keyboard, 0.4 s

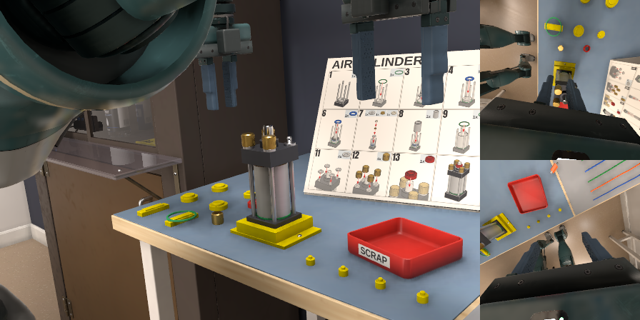R 160 60 530, 1 100 0, 48 0 -88, 82. L -37 88 832, 0 100 1, 80 0 61, 26. Base. Camera 310, -2 22 97, 100 8 0

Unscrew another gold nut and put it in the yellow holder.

L> d13 r1 s13 e45
